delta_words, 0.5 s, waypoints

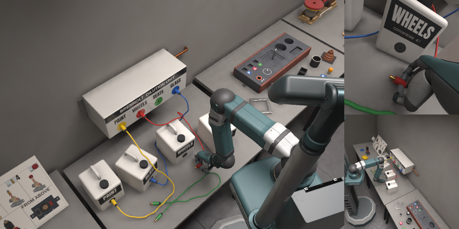R 144 1469 795, -21 97 -10, -44 0 90, 4, tips 17 33 106, 19 60 108, 6 45 66. Base. Camera 1469, 0 79 61, 100 0 0

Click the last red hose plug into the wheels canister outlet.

R left 4 away 1 tipnear 3 cw 14 tipleft 15 close 4t501503499i500494497m500500498 B500500500
